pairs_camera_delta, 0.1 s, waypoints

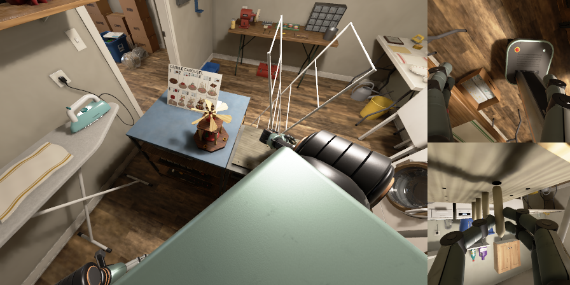R 493 8 871, 87 16 46, -15 -81 57, 9, tips 0 -13 146, 12 14 147, -12 13 147. L -309 459 501, -4 59 81, 81 -46 37, 126, tips 0 75 145, 12 -74 147, -12 -74 147. Base. Camera 1598, 0 -57 -82

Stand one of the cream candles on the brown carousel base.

R: position x=+0 y=-1 z=-1 rotation rx=+0.2 ry=+0.1 rz=+0.0 grip=-9 thumb thumb_x=+0 thumb_y=+4 thumb_z=-1 index index_x=+0 index_y=-2 index_z=-1 middle middle_x=+0 middle_y=-3 middle_z=-1 | L: position x=-1 y=+1 z=+0
